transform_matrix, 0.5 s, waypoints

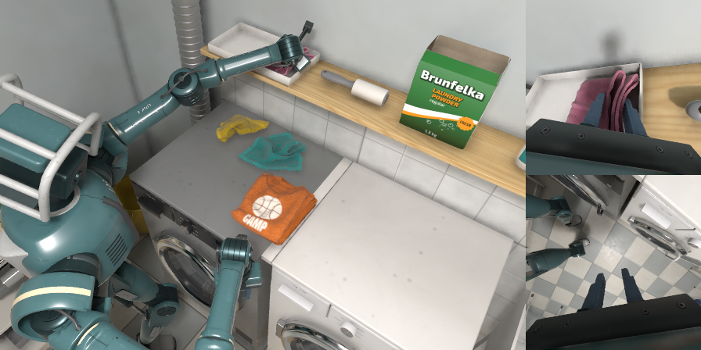R 402 -132 1000, 0 0 -100, 100 0 0, 30. L 661 528 1264, 26 75 -61, 61 -62 -50, 32. Base. Camera 385 -606 1998, 10 66 -75, 99 -14 1
right matrix: -0.001 1.000 0.003 0.402 1.000 0.001 -0.005 -0.132 -0.005 0.003 -1.000 1.000; gripper: 0.030
left matrix: 0.748 0.611 0.259 0.661 0.244 -0.616 0.749 0.528 0.617 -0.497 -0.610 1.264; gripper: 0.032
base: 0.000 0.000 0.000

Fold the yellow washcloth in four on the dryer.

right matrix: -0.001 1.000 0.003 0.403 1.000 0.001 -0.005 -0.133 -0.005 0.003 -1.000 1.000
left matrix: 0.602 0.683 0.414 0.664 0.343 -0.689 0.638 0.487 0.721 -0.242 -0.649 1.296
